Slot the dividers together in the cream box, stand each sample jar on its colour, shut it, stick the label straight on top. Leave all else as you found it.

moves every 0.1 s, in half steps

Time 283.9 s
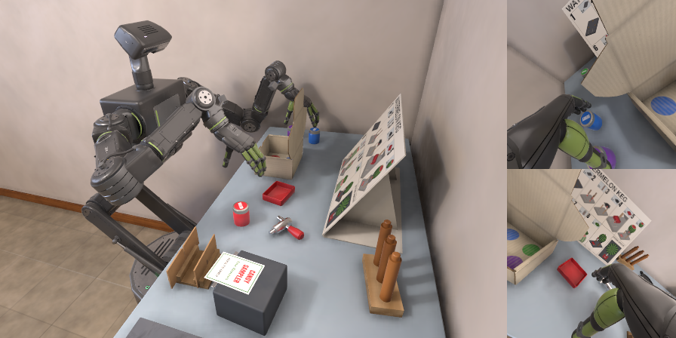C530 R487612444500600500594500466096t515488623i521606624m504606625r487607622l472604602e418591398 L542619539500600500405500532096t515512623i521394624m504394625r487393622l472396602e491631581

R498498502 L498498502
R498494500 L498494502
R498484500e500486500 L498484500e500486500
R498470500e500472500 L498470500e500472500
R498458502e502462500 L498458500e500460500
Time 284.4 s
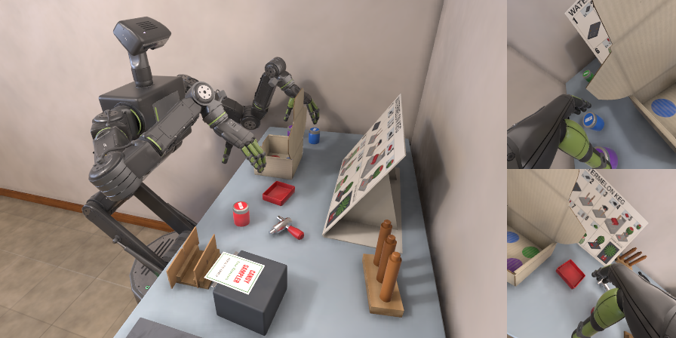C530 R487608444500600500594500466096t515488623i521606624m504606625r487607622l472604602e418588398 L542614539500600500405500532096t515512623i521394624m504394625r487393622l472396602e491627581

R498450502e502456502 L498450502e502454498
R498446502e502452502 L498446502e504450498
R498452502e502456500 L498452502e502456498
R498458502e502460500 L498458502e500460500
R498458500e500460500 L498458500e500460500
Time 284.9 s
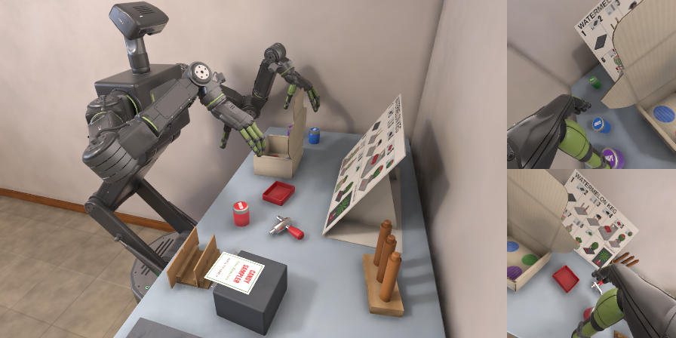C530 R487595444500600500594500466096t515488623i521606624m504606625r487607622l472604602e418576398 L542602539500600500405500532096t515512623i521394624m504394625r487393622l472396602e491615581

R498456500e500460500 L498458500e500458500
R498458502e500460500 L498458502e500460500
R498460502e502462500 L498458502e500460500
R498458502e502462500 L498458502e500460498
R498456502e500460500 L498458500e500460500
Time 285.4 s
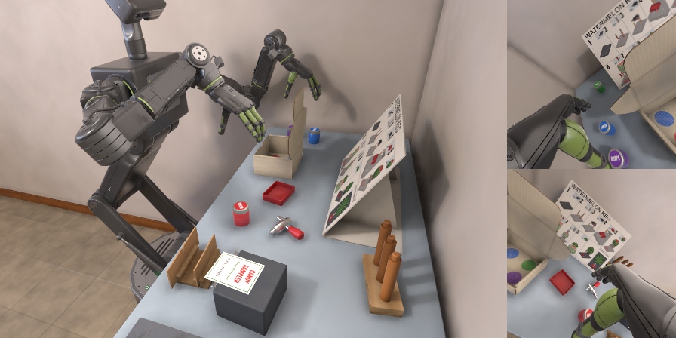C530 R487584444500600500594500467096t515488623i521606624m504606625r487607622l472604602e418565398 L542590539500600500405500532096t515512623i521394624m504394625r487393622l472396602e492604581

R498458500e500460500 L498460500e500460500
R498460500e500462500 L498460502e500462500
R498466502e500466500 L498464502e498466500
R498478502e498474500 L498478502e494476502
hold
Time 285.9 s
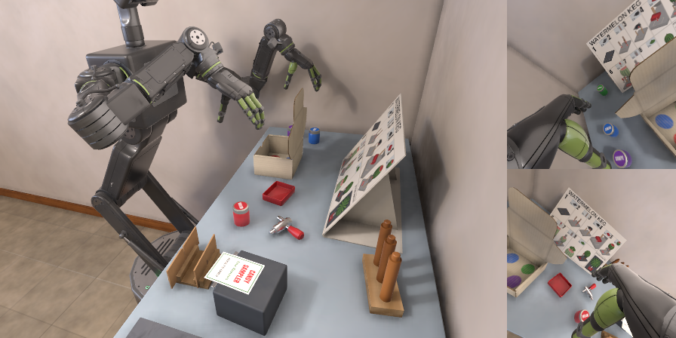C530 R487576444500600500594500467096t515488623i521606624m504606625r487607622l472604602e418555398 L542583539500600500405500532096t515512623i521394624m504394625r487393622l472396602e491595581

hold
hold
hold
hold
L498496500
R498498504502500500500
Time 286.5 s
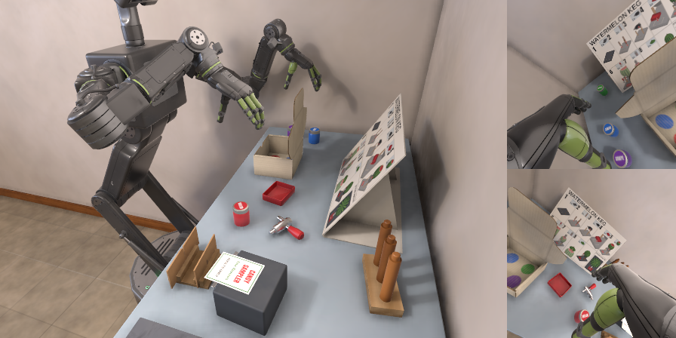C530 R487576444500600500594500466096t515488623i521606624m504606625r487607622l472604602e418555398 L542583539500600500405500532096t515512623i521394624m504394625r487393622l472396602e491595581

R499502512508500500500
R497508522516500501500
R495512532524500503500
R496514540532502503500e494512498
R494516550540502504500e490512496
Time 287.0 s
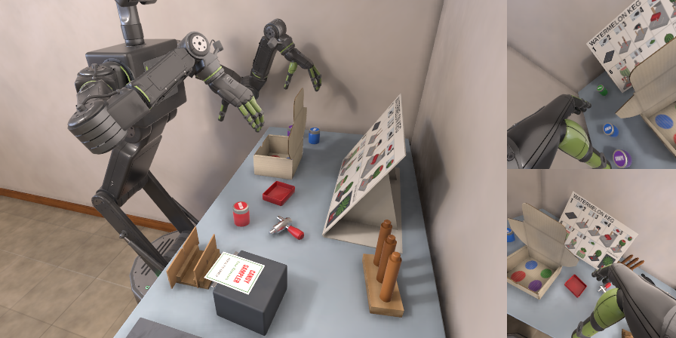C530 R487580453498598521594509467096t515488623i521606624m504606625r487607622l472604602e417557398 L542582539500600500405500532096t515512623i521394624m504394625r487393622l472396602e491594581

R493512558548504506500
R489510567556508509500
R487500573565510513500e486530495
R485490575573514517500e482528495
R487478573579518520500e482532497
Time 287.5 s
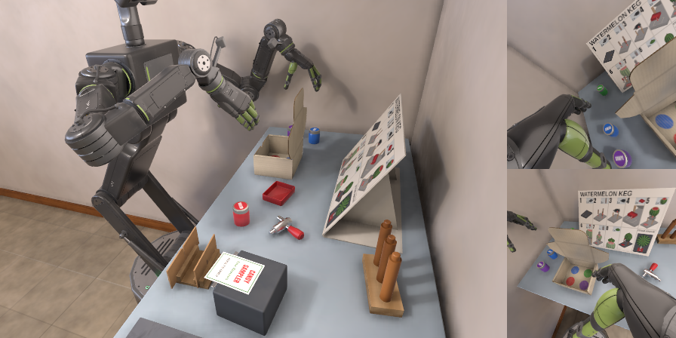C530 R484579474494568573588538472096t515488623i521606624m504606625r487607622l472604602e414564397 L542583539500600500405500532096t515512623i521394624m504394625r487393622l472396602e491595581

R489462567585522526500e480532497
R493450556592526534500e476536497
R500436542598528540500e476534499
R511424526600530543500e476532499
R522416503602532547500e478532501
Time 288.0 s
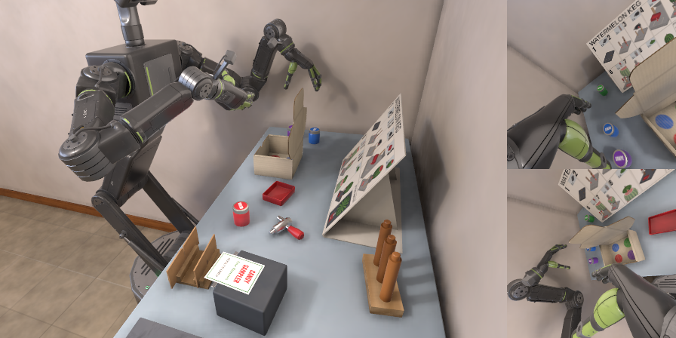C530 R486560486509486599564577505096t515488623i521606624m504606625r487607622l472604602e407573396 L542583539500600500405500532096t515512623i521394624m504394625r487393622l472396602e491595581

R531412481606532551500e478530501
R540414458611530555500e482526503
R547418438611528555500
R552430422611528555500
R556446411611526553500
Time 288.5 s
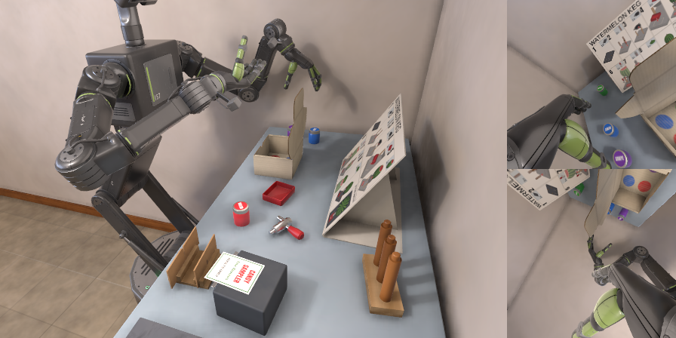C530 R500537468556425536535561571096t515488623i521606624m504606625r487607622l472604602e403579397 L542583539500600500405500532096t515512623i521394624m504394625r487393622l472396602e491595581

R556464403613524553500
R554486401609522553500
R548508406606520551500e512516509
R542530414604520551500e517520511
R535554426601518553500
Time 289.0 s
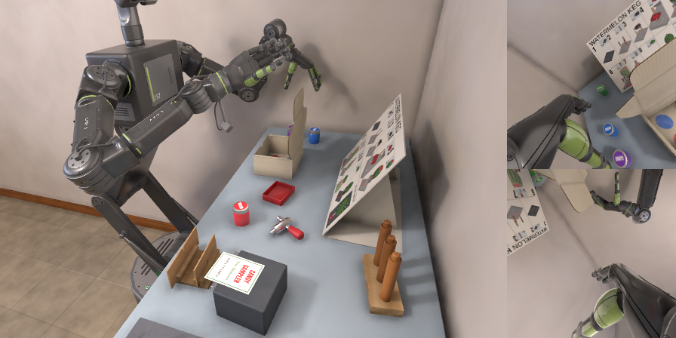C530 R515541440585467459540490591096t515488623i521606624m504606625r487607622l472604602e405583399 L542583539500600500405500532096t515512623i521394624m504394625r487393622l472396602e491595581

R523570441597518554500
R512584455591520554500
R499592470585520554500
R487596481579522554500
R473594485573524553500
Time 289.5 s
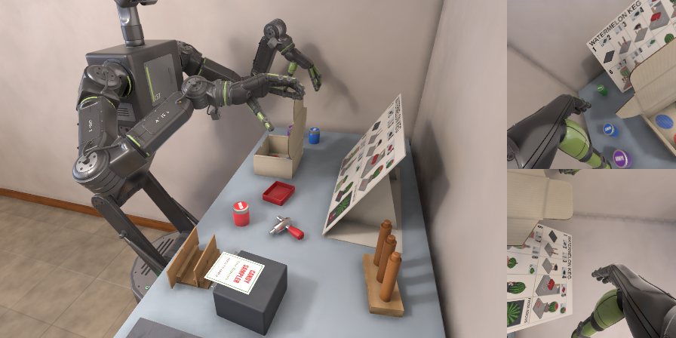C530 R516568429571549449570454555096t515488623i521606624m504606625r487607622l472604602e408586401 L542583539500600500405500532096t515512623i521394624m504394625r487393622l472396602e491595581

R461590490566524551500
R451582488560524551500e498512504
R445572483554526550500e494510502
R439560479548528546500e486506499
R435548473542528540500e480502497
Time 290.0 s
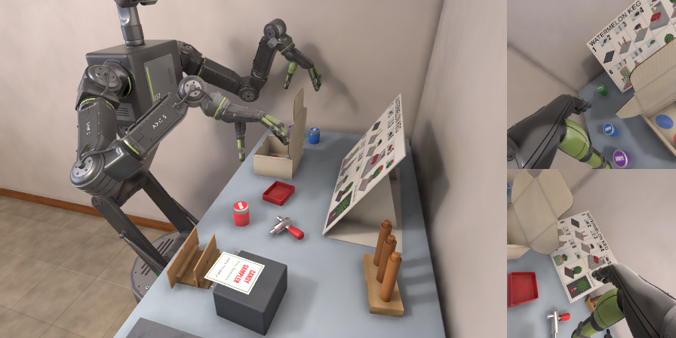C530 R500590425529593476595473513096t515488623i521606624m504606625r487607622l472604602e405588401 L542583539500600500405500532096t515512623i521394624m504394625r487393622l472396602e491595581

R436536469536528534500e478500495
R440526465529526531500e476498493
R446516466525522525500e476496493
R455508472519518519500e480496495
R465504480515514515500
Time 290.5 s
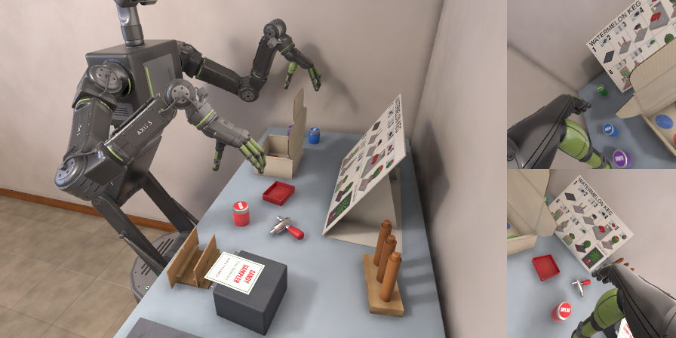C530 R485596418504600497599496488096t515488623i521606624m504606625r487607622l472604602e398588399 L542583539500600500405500532096t515512623i521394624m504394625r487393622l472396602e491595581

R475502487508510510500
R486500495504506506500
R492498500
hold
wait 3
R498496502
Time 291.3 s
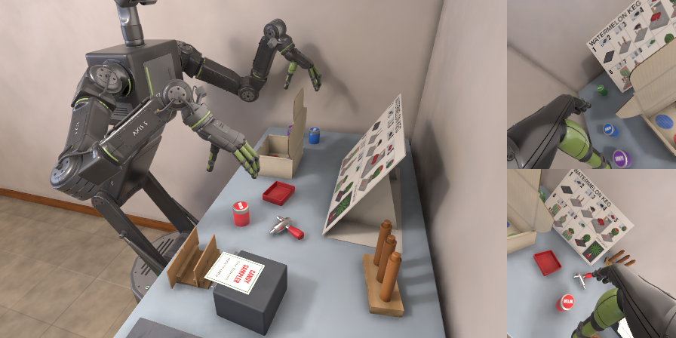C530 R482597416500600500599500485096t515488623i521606624m504606625r487607622l472604602e396587399 L542583539500600500405500532096t515512623i521394624m504394625r487393622l472396602e491595581

R498494504
hold
hold
R498498502
hold
L505488486498500498500e508486498
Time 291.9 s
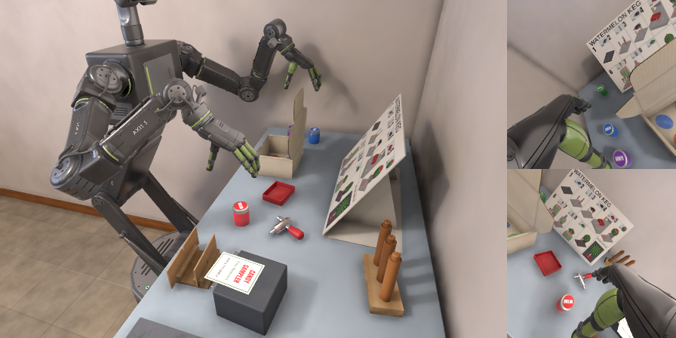C530 R482597416500600500599500485096t515488623i521606624m504606625r487607622l472604602e396587399 L542583538500600500405500532096t515512623i521394624m504394625r487393622l472396602e491595581

L522468453496502498500e524456493
L535452428494502496500e533434478
L538446420492500496500
L538446418490502496500
L538446418490502496500
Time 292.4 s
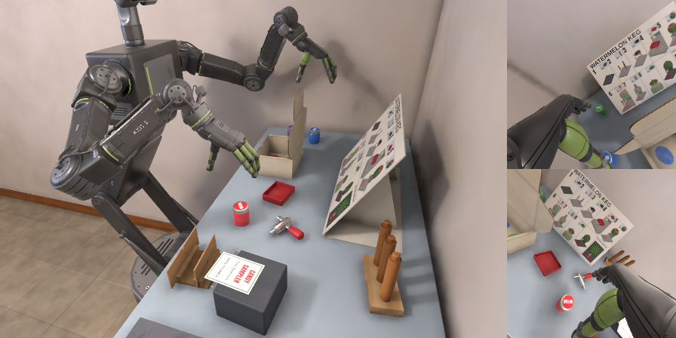C530 R482597416500600500599500485096t515488623i521606624m504606625r487607622l472604602e396587399 L552570518502600493406504533096t515512623i521394624m504394625r487393622l472396602e497580572

L540446420490502494500
L542448420490502494500e510430453
L544450422490502494500e509418470
L549448426490502494500e502414456
L539444444
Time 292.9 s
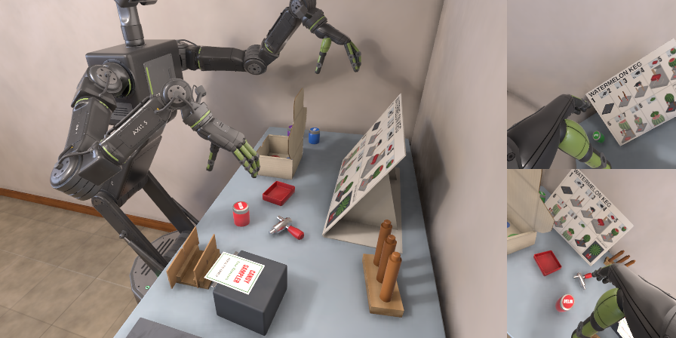C530 R482596416500600500599500485096t515488623i521606624m504606625r487607622l472604602e396587399 L565557497504599485407509534096t515512623i521394624m504394625r487393622l472396602e500560559

L515434475500500498500
L484428507506498500500
L455422524512496503500
L437420527516496505500e490436494
L431416517518496507500e482416495
